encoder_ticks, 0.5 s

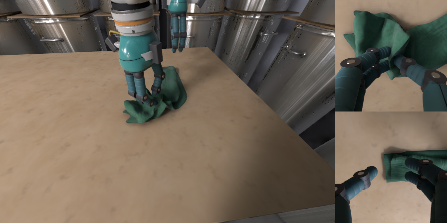R joints 97 73 -108 81 -71 64 53, 510 -399 892, -1 0 -100, -85 53 1, 40, tips 0 -29 145, 12 28 146, -12 28 147. L joints 107 3 -100 72 -78 58 12, 376 -187 843, 2 -10 -99, 25 -96 10, 0, tips 0 11 146, 12 -7 147, -12 -5 147. Torso joints 479. Base. Head -42 45. Camera 169 -54 1036, 53 -47 -71, -67 -74 0
3152,2875,818,2967,1243,2778,2653,40,0,-29,145,12,28,146,-12,28,147,3269,2078,909,2863,1160,2712,2182,0,0,11,146,12,-7,147,-12,-5,147,479,0,0,2048,1572,2560

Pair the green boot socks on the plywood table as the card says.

3151,2875,818,2966,1243,2778,2653,39,0,-29,145,12,28,146,-12,28,147,3273,2168,904,3009,1042,2545,2291,0,0,-18,128,12,18,134,-12,17,134,479,0,0,2048,1573,2560
